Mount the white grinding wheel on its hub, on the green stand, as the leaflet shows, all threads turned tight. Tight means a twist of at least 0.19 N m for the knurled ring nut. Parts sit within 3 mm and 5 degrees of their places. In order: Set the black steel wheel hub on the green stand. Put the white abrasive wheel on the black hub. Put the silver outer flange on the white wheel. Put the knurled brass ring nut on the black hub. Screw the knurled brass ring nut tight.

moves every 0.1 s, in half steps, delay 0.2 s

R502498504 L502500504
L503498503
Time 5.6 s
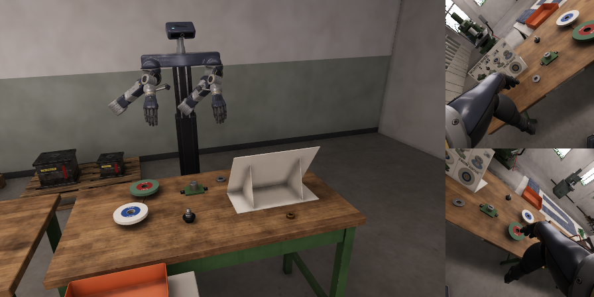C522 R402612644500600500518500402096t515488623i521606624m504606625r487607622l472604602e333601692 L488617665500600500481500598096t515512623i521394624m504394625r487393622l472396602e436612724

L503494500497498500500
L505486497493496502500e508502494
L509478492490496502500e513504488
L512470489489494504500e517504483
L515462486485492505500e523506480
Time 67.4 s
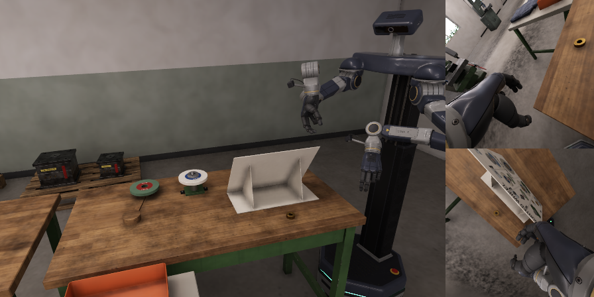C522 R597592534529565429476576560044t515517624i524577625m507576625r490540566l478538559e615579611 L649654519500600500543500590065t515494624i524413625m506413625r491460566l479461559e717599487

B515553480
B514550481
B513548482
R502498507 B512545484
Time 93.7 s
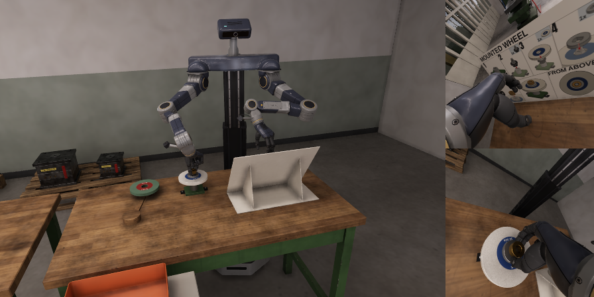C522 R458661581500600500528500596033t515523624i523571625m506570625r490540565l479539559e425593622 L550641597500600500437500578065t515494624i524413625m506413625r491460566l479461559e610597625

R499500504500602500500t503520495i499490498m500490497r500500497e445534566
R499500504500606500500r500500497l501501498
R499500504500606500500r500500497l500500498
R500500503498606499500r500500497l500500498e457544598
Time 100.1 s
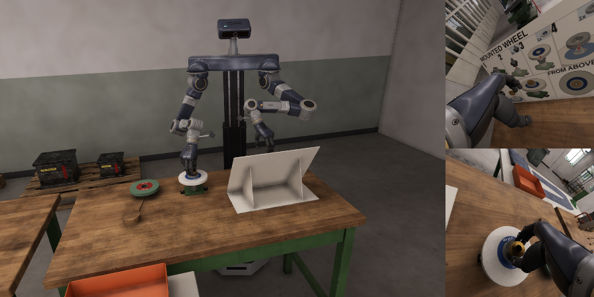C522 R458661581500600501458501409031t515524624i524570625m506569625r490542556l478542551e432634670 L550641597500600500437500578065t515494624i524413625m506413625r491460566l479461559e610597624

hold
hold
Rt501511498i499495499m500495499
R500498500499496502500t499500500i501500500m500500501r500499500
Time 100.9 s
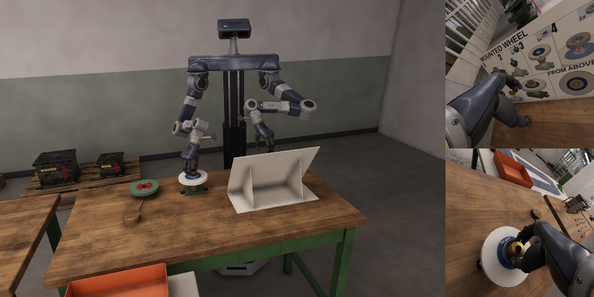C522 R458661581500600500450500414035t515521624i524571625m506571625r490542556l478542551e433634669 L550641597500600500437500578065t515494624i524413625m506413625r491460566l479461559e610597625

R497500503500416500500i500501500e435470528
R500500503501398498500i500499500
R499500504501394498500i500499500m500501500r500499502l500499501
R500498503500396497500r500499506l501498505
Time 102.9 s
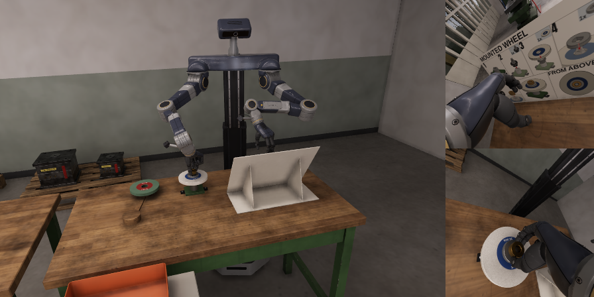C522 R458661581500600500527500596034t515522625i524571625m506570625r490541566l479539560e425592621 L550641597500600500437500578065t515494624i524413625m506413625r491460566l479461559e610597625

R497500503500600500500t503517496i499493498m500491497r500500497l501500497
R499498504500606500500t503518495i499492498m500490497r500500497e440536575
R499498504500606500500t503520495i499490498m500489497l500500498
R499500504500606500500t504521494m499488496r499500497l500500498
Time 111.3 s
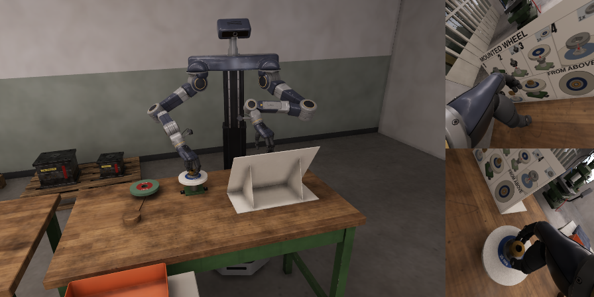C522 R457661581498600500588501453041t515519624i524575625m506575625r490541563l478540557e402604658 L550641597500600500437500578065t515494624i524413625m506413625r491460566l479461559e610597625

R504498501500390500500r500500502e541464392
R502498501500388500500l501500501
R502498501500388500500t500505500i500496500m500495500l501499501
R503498503500390500500e571462410
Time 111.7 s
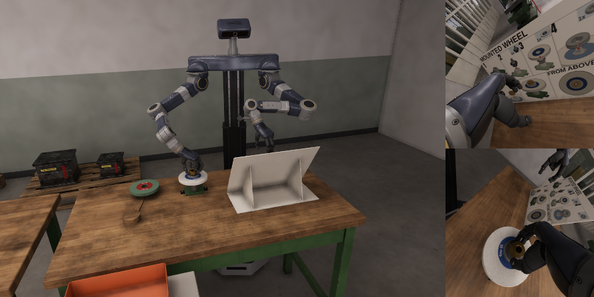C522 R457661581500600500595500532041t515519624i524575625m506575625r490541565l478540559e410597637 L550641597500600500437500578065t515494624i524413625m506413625r491460566l479461559e610598624

R502498504499396502500i500496500m500495500
R500498503499410502500t500499500i500496500m501500500
R500498503500436503500t500505499i499499500m500498499
R499498502500484503500t500514497i499495499m500494498r500500498l500501498e516488485
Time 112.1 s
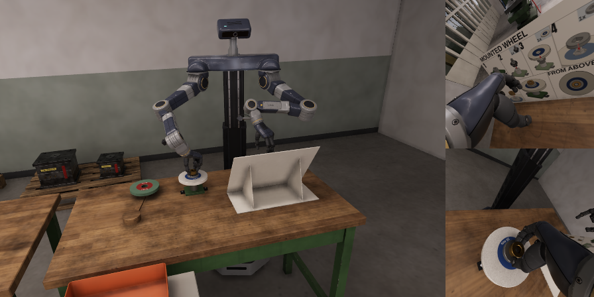C522 R458661581501600499543500590034t516522625i524571625m506571625r490541566l479539559e423591622 L550641597500600500437500578065t515494624i524413625m506413625r491460566l479461559e610597624

R499500502500532500500t501522494i499492498m499490497r500500497l500500497
R497500503500572500500t501522494i499491498l501500497
R499500504500596500500i499490498m500489497r500500497l501500497e444528555
R499500504500604500500t503520495r500500497
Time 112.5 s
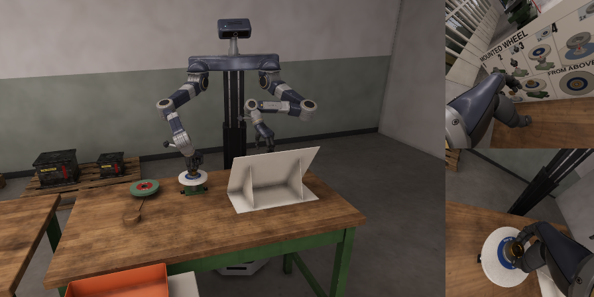C522 R458661580500600500543500590031t515524624i524571625m506570625r490540564l479539557e421592624 L550641597500600500437500578065t515494624i524413625m506413625r491460566l479461559e610597625

R499500504500606500500l500500498e438534584
R500500503498606499500r500500497l500500498
R500500503497606500500e453534597
R500500503499606502500r500501497l500501498
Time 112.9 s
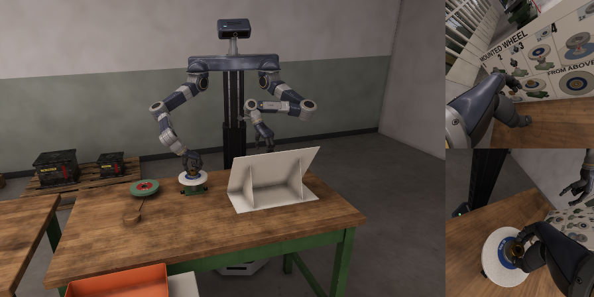C522 R458661581500600500590500544031t514524624i524570625m507570625r490540561l479539555e410597636 L550641597500600500437500578065t515494624i524413625m506413625r491460566l479461559e610598625

R500500503500604500500
R500500503498598499500e481520576
R500502503499590502500t504521494r499501498l500501499
R500500503499586502500
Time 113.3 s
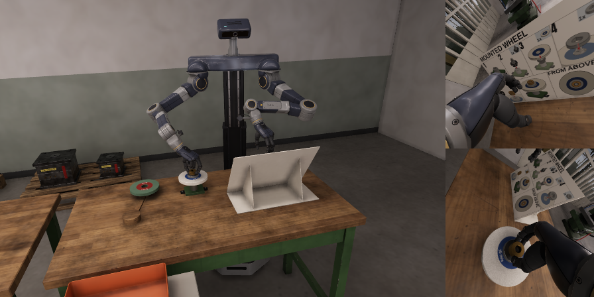C522 R458661581499600501591501458031t514524624i525570625m507570625r490541558l479540552e401605660 L550641597500600500437500578065t515494624i524413625m506413625r491460566l479461559e610598625

R500500503500584500500
R502502504500586500500r500502499l500501499e539560534
R503500503499594502500
R502500501499600502500
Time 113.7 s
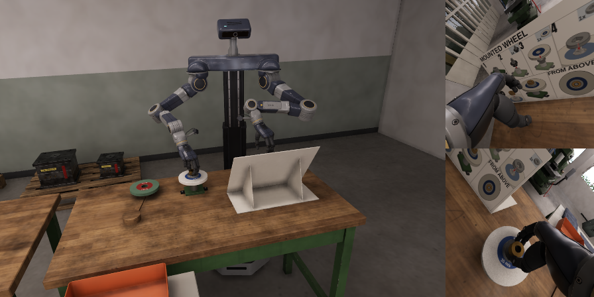C522 R457661581500600501554501416031t515524624i525570625m507570625r490542556l478541551e402608668 L550641597500600500437500578065t515494624i524413625m506413625r491460566l479461559e610598625

R502500501499604502500
R502498501499598502500e581554468
R500498500499574502500
R500500500500546500500
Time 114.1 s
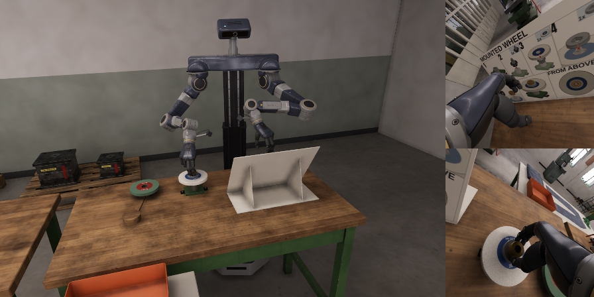C522 R458661581500600500484500401031t516524624i525570625m507569625r490543556l478542551e418626671 L550641597500600500437500578065t515494624i524413625m506413625r491460566l479461559e610597624

R500500500502522501500
Rt504520495m499491497
hold
R500498500500500500500
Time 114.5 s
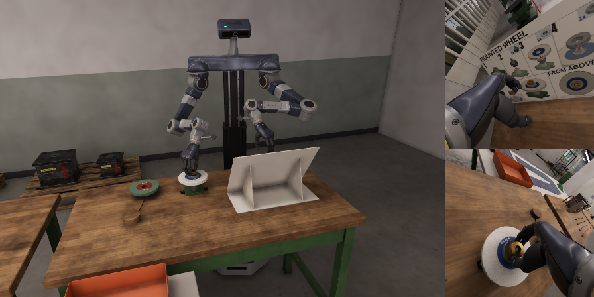C522 R458661581500600500447500415031t515523624i524570625m507569625r490543556l478542551e427630665 L550641597500600500437500578065t515494624i524413625m506413625r491460566l479461559e610597624

Rt502513497i499494499m500495498
R500498500500496500500t500503500i500499500m500499500
Rt500499500i500501500m500501500
R502500501500494500500t500498500i500503500m500503500
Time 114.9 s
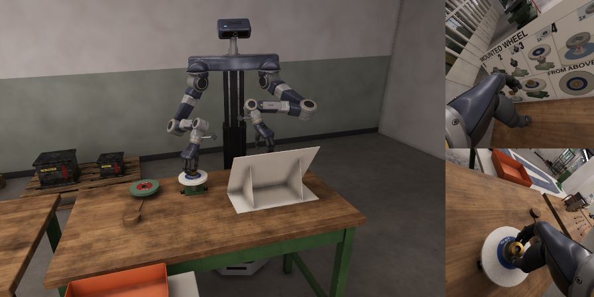C522 R458661581500600500447500415031t516523624i524570625m506569625r490543556l478542551e427630665 L550641597500600500437500578065t515494624i524413625m506413625r491460566l479461559e610597625

R502500501500486500500t500498500i500504500m500504500
R500500503500462500500t500498500m500504500e470486519
R500500503500434500500
R499500504502410501500i500501500r500499501l500499501
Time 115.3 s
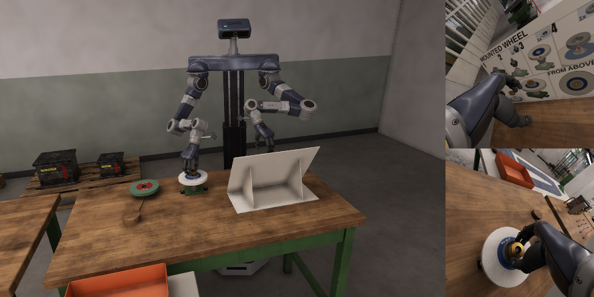C522 R458661580500600500455500411038t516520625i524573625m506572625r490543556l478542551e424629668 L550641597500600500437500578065t515494624i524413625m506413625r491460566l479461559e610597625

R499498504500396500500r500499502e410428512
R499500504500398500500t499500500m501501500r500498506l501498505
R497500503501406498500r500499504l501499504
R500498500500410497500i499500500r500498507l501499506
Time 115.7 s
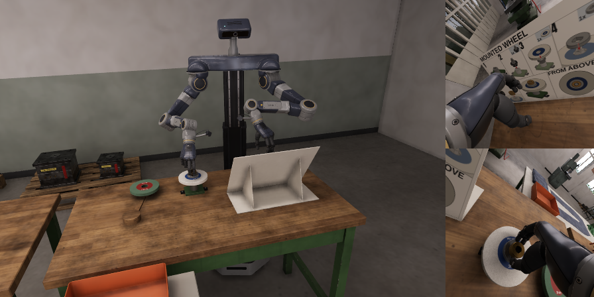C522 R458661581499600501522501402041t516518625i524574625m506574625r490542557l478541552e407615670 L550641597500600500437500578065t515494624i524413625m506413625r491460566l479461559e610597625

R500496500498412499500r500499505
R502496501498412499500l500499504
R503496500500408497500r500500502l500500502
R503496500501402498500l500500501
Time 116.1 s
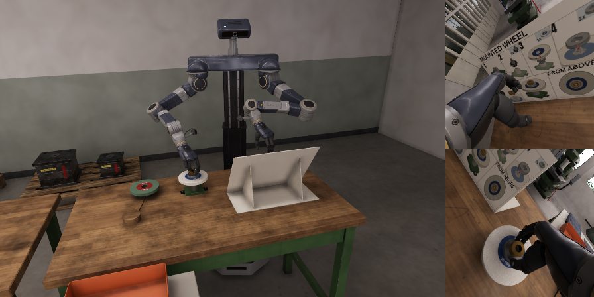C522 R457661581498600500578502437041t515518625i524575625m507575625r490540565l479540558e399602661 L550641597500600500437500578065t515494624i524413625m506413625r491460566l479461559e610597625

R502498501501394498500
R503498503500390500500e544474398
R504498501498390499500
R502498501500390500500t500505500i500496500m500496500e563462398
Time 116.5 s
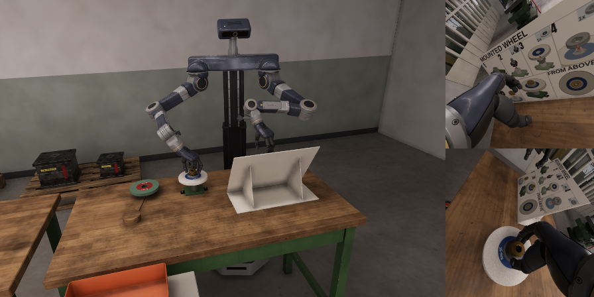C522 R457661581500600500600500508041t515518625i523575625m507575625r490540566l478539559e406598643 L550641597500600500437500578065t515494624i524413625m506413625r491460566l479461559e610597625

R500498503502390501500t500506500i500495500m500495500
R502498501499392502500i500495500m500495500
R502498501499406502500t500501500i500499500m500499500e563474443
R500498503502428501500t500509498i500496499m500497499r500500499l500500499
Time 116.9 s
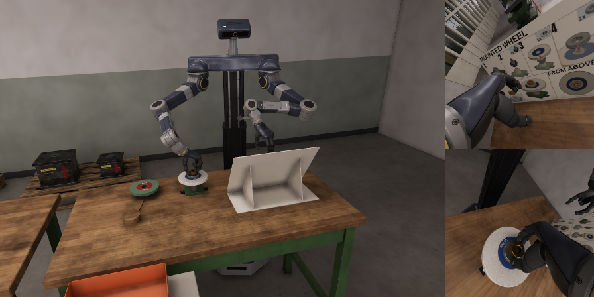C522 R458661581501600500561500579035t515522625i523572626m507572625r490540566l478539559e420592624 L550641597500600500437500578065t515494624i524413625m506413625r491460566l479461559e610598624

R497500503502476501500t501517496i499492498m499494498r500500497l501500497
R497500503499524502500t501522493i499489497m499491496
R499500504499564502500t501521494r500500497e464512529
R499500504500592500500t503521494i499488497m500490497r500500497l501500498
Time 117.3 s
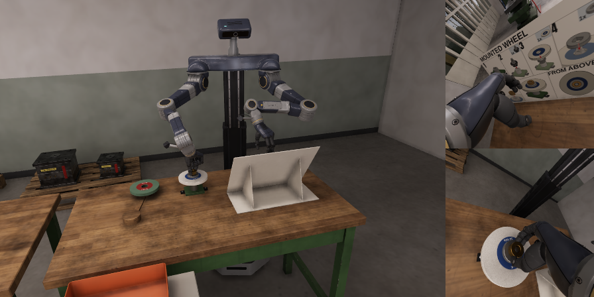C522 R458661580501600500527500596032t515523624i524571625m506571625r490540565l479539558e425589620 L550641597500600500437500578065t515494624i524413625m506413625r491460566l479461559e610597625

R499498504498604499500l500500498e435528568
R500498503498606499500r500500497l500500498
R500500503500606500500r500500497l500500498e442530587
R500500503500606500500
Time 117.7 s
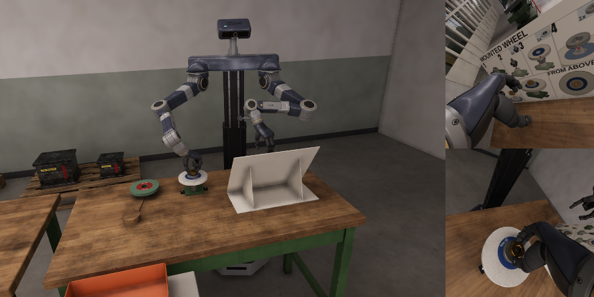C522 R458661581500600500583501556031t514524624i524570625m506570625r490540561l479539555e411596635 L550641597500600500437500578065t515494624i524413625m506413625r491460566l479461559e610597625

R500500503498606499500t504522494r500501498l500501498e457528595
R500500503497604500500
R500500503499598502500
R500500503500592500500r499501499l500501499e496532568
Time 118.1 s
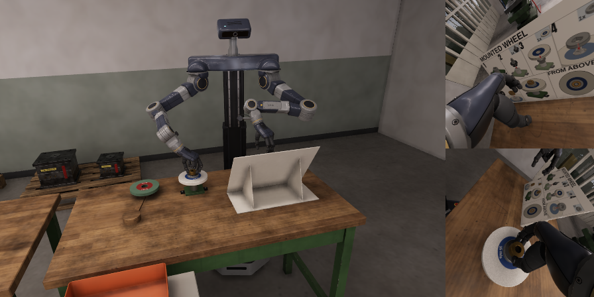C522 R458661581500600500598500480031t514524624i524570625m506570625r490540558l479540553e401601655 L550641597500600500437500578065t515494624i524413625m506413625r491460566l479461559e610598625

R500500503500588500500e511544560
R500500503499588502500
R500500503499590502500t504521494r500501499l500501499
R502500501499594502500
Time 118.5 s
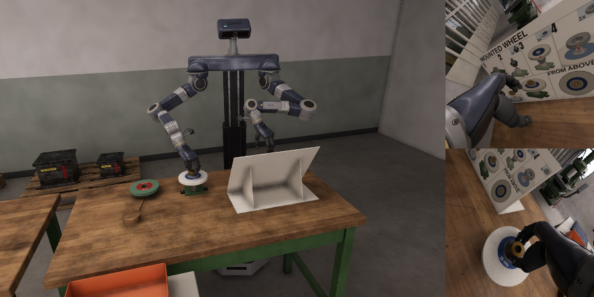C522 R458661581500600501563501422031t514524624i524570625m506570625r490541557l478541552e402609668 L550641597500600500437500578065t515494624i524413625m506413625r491460566l479461559e610597625

R502498501499598502500
R502498501499602502500
R500498500499600502500
R500498500499578502500
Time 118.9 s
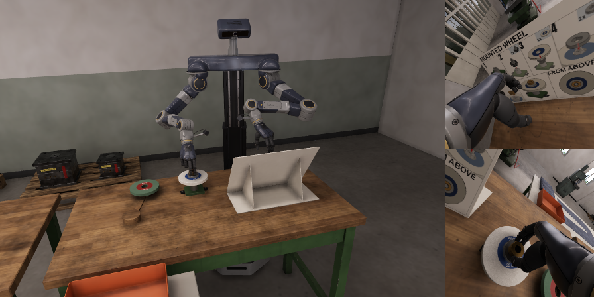C522 R458661581500600501496501400031t515524624i524570625m506570625r490542556l478542551e417625671 L550641597500600500437500578065t515494624i524413625m506413625r491460566l479461559e610597625

R500498500499550502500
R499498502499524502500
hold
R499498502502502501500
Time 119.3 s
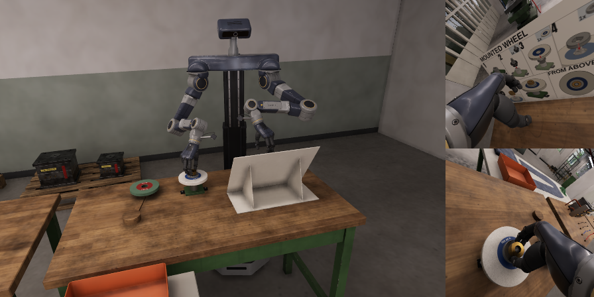C522 R458661581500600500448500414031t515523624i524569625m506569625r490542556l478542551e428631666 L550641597500600500437500578065t515494624i524413625m506413625r491460566l479461559e610597625

Re494494489
hold
hold
R500498500500496500500t503516496i498493498m500494498r500501500
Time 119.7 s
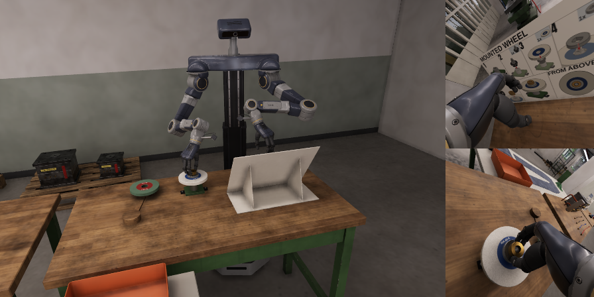C522 R458661581500600501447500415031t515523624i524569625m506569625r490542556l478542551e427630665 L550641597500600500437500578065t515494624i524413625m506413625r491460566l479461559e610597625

Rt501505500i499498500m500498500r500501500
R500498500500496500500t500499500i500501500m500501500r500499500
R500498503500492500500t500498500i501502500m500502500r500499500
R500498503500478500500t500498500i501504500m500504500
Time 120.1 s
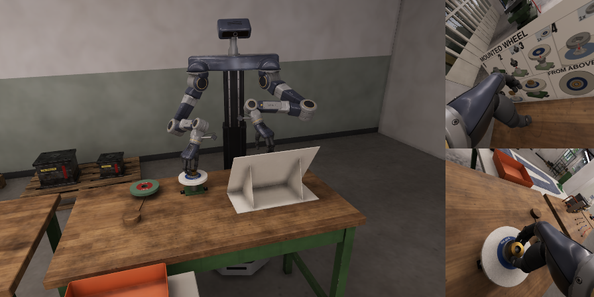C522 R458661581500600501448501414033t515522625i524570625m506570625r490543556l478542551e427630665 L550641597500600500437500578065t515494624i524413625m506413625r491460566l479461559e610597625

R500500503500460500500t500498500
R500500503500430500500i500502500e444470528
R500500503500406500500
R499500504500400500500m500501500r500498502l500499501e410426509
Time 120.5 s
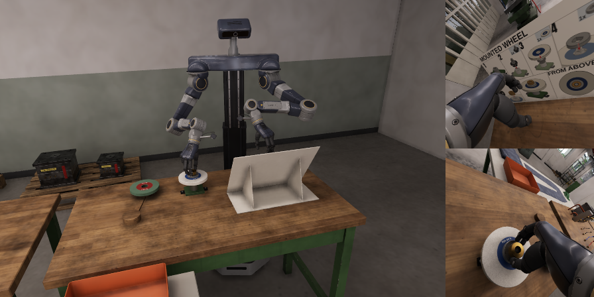C522 R458661581500600501470501405039t515519625i525574625m506573625r490542556l478542551e420627670 L550641597500600500437500578065t515494624i524413625m506413625r491460566l479461559e610597625

R500500503500402497500i499501500r500499506l501498505
R500498503500408497500m500501500r500499506l500498504
R499498502501412498500l501498506
R500498500501414498500r500500502
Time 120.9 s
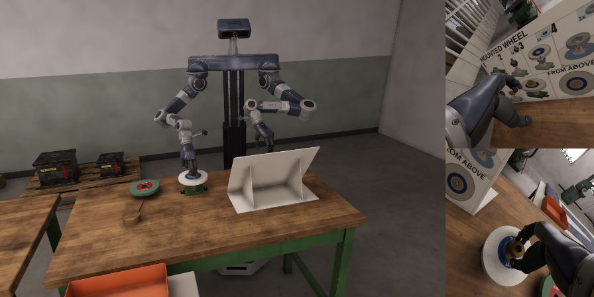C522 R458661581499600501542501409041t515519625i524574625m506574625r490540560l478540554e403610669 L550641597500600500437500578065t515494624i524413625m506413625r491460566l479461559e610597625

R503496500500412497500r500500502l501500504
R504496501500410497500r500500502l500500502
R503496500498402499500r500500502
R502496501498396499500r500500502
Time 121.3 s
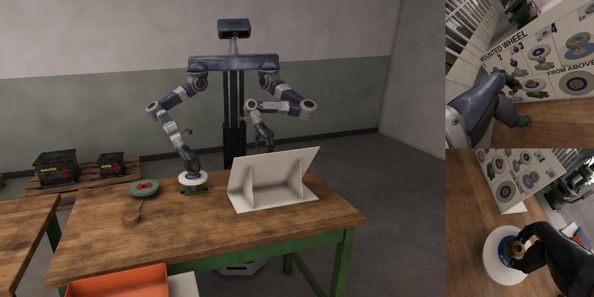C522 R457661581499600500589501454041t515519625i524575625m506575625r490540564l479539559e401602657 L550641597500600500437500578065t515494624i524413625m506413625r491460566l479461559e610597625

R503498503500392500500e544472398
R503498503500392500500t500503500i500498500m500498500
R502498501500392500500t500506500i500496500m500495500e564464397
R502500501500394500500i500496500
